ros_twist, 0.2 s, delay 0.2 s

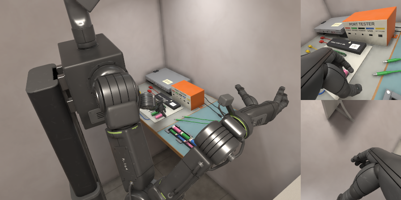R 394 -366 502, 61 78 13, 79 -60 -9, 81, tips 13 -10 103, 18 89 104, 3 90 105, -11 90 102, -24 88 86. L 382 236 69, 36 -12 -92, -41 -91 -4, 17, tips 13 -19 104, 13 -60 105, 6 -37 62, -8 -34 55, -18 -32 50. Base. Camera -10 -726 805, 27 81 -52, 92 -38 -12

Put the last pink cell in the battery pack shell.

right_twist: {linear: {x: 0.000, y: 0.000, z: 0.000}, angular: {x: 0.00, y: 0.00, z: 0.00}}
right_gripper: {position: 0.081}
right_thumb: {thumb_x: 0.000, thumb_y: 0.000, thumb_z: 0.000}
right_index: {index_x: 0.000, index_y: 0.000, index_z: 0.000}
right_middle: {middle_x: 0.000, middle_y: 0.000, middle_z: 0.000}
right_ring: {ring_x: 0.000, ring_y: 0.000, ring_z: 0.000}
right_little: {little_x: 0.000, little_y: 0.000, little_z: 0.000}
left_twist: {linear: {x: -0.014, y: 0.066, z: -0.018}, angular: {x: -0.10, y: -0.30, z: 0.62}}
left_gripper: {position: 0.017}
left_thumb: {thumb_x: 0.000, thumb_y: 0.000, thumb_z: 0.000}
left_index: {index_x: 0.000, index_y: 0.000, index_z: 0.000}
left_middle: {middle_x: 0.000, middle_y: 0.000, middle_z: 0.000}
left_ring: {ring_x: 0.000, ring_y: 0.000, ring_z: 0.000}
left_little: {little_x: 0.000, little_y: 0.000, little_z: 0.000}
cmd_vel: {linear: {x: 0.000, y: 0.000}, angular: {z: 0.00}}
